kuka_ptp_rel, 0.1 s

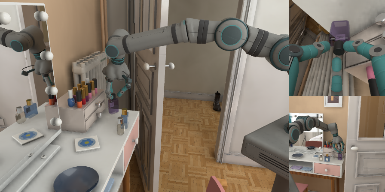R joints -40 55 7 43 -16 63 -18, 724 423 107, 32 -4 -95, 43 90 10, 32, tips 0 -26 179, 22 13 179, -22 13 179. Camera -207 897 503, 76 -54 -37, -57 -82 2

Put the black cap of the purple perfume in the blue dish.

PTP_REL {A1 0.05, A2 0.20, A3 0.25, A4 0.11, A5 -0.06, A6 -0.54, A7 0.12}
GRIP(32.0)
